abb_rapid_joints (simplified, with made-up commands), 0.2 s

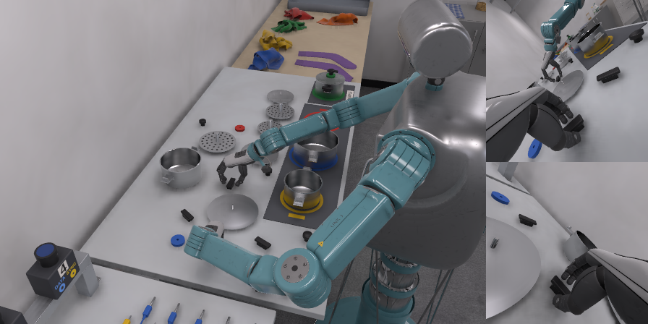R joints 59 2 -74 63 17 -51 51, 587 63 873, 16 6 -99, 92 35 17, 32, tips 15 24 124, 21 70 125, 4 70 125. L joints 30 61 -39 82 110 -54 -72, 456 343 873, 8 -15 -99, -44 88 -17, 28, tips 15 -25 125, 22 -68 125, 4 -68 126. Torso joints 361. Base. Camera -31 1001 1796, 42 -68 -60, -86 -52 0
T_ROB_R: MoveAbsJ [58.8,1.7,-74.1,63.4,16.6,-50.5,51.2], v10, fine, tool0;
T_ROB_R: g_MoveTo 31.7;
T_ROB_R: Set_thumb [15.2,23.5,124.1];
T_ROB_R: Set_index [21.0,70.4,125.4];
T_ROB_R: Set_middle [4.2,70.1,125.2];
T_ROB_L: MoveAbsJ [30.0,61.2,-39.1,82.5,110.4,-53.7,-72.4], v10, fine, tool0;
T_ROB_L: g_MoveTo 27.6;
T_ROB_L: Set_thumb [14.7,-25.4,124.7];
T_ROB_L: Set_index [21.6,-67.9,125.5];
T_ROB_L: Set_middle [3.7,-68.1,125.7];
Set_torso [360.6];
Set_base [0.0,0.0,0.0];

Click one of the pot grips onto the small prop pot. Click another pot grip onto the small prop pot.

T_ROB_R: g_MoveTo 22.4;
T_ROB_R: Set_thumb [15.2,28.5,124.1];
T_ROB_R: Set_index [21.0,65.4,125.4];
T_ROB_R: Set_middle [4.2,65.1,125.2];
T_ROB_L: g_MoveTo 16.0;
T_ROB_L: Set_thumb [14.7,-32.4,124.7];
T_ROB_L: Set_index [21.6,-62.9,125.5];
T_ROB_L: Set_middle [3.7,-62.0,125.7];
